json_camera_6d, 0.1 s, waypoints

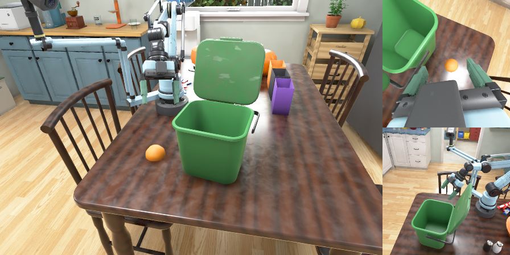R -98 -88 772, 8 100 -3, -93 6 -35, 94. Camera 1296, -3 -84 -54
{"arm": {"position": [-0.098, -0.088, 0.772], "rotation": [0.346, -0.060, -0.936, -0.935, 0.062, -0.350], "gripper": 0.094}}

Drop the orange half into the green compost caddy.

{"arm": {"position": [-0.125, -0.014, 0.801], "rotation": [0.180, 0.005, -0.984, -0.981, 0.073, -0.179], "gripper": 0.094}}
